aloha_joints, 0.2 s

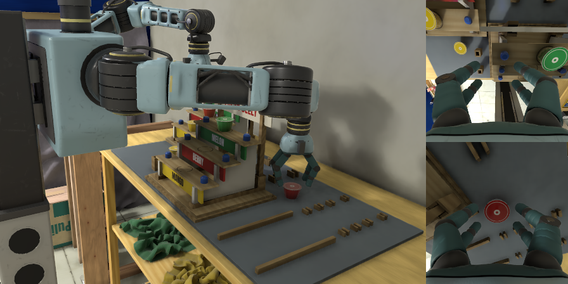R joints 89 36 -103 79 -88 76 -106, 548 -190 62, 0 1 -100, 86 -51 0, 59, tips 19 -38 131, 19 38 131, -19 38 131, -19 -38 131. L joints 119 35 -103 109 -67 86 -20, 412 91 241, 0 -1 -100, -1 -100 1, 54, tips 18 35 131, 19 -36 131, -19 -36 131, -19 36 131. Torso joints 676. Base. Camera -164 -862 477, 53 79 -31, 84 -55 3
[2.070, 0.610, -1.804, 1.910, -1.168, 1.495, -0.342, 0.49, 0.018, 0.035, 0.131, 0.019, -0.036, 0.131, -0.019, -0.036, 0.131, -0.019, 0.036, 0.131, 1.553, 0.624, -1.793, 1.381, -1.542, 1.330, -1.850, 0.53, 0.019, -0.038, 0.131, 0.019, 0.038, 0.131, -0.019, 0.038, 0.131, -0.019, -0.038, 0.131, 0.676, 0.000, 0.000, 0.000]

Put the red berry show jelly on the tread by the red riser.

[2.104, 0.774, -1.837, 2.002, -1.179, 1.529, -0.412, 0.49, 0.018, 0.035, 0.131, 0.019, -0.036, 0.131, -0.019, -0.036, 0.131, -0.019, 0.036, 0.131, 1.555, 0.624, -1.792, 1.382, -1.541, 1.332, -1.850, 0.53, 0.019, -0.038, 0.131, 0.019, 0.038, 0.131, -0.019, 0.038, 0.131, -0.019, -0.038, 0.131, 0.674, 0.000, 0.000, 0.000]
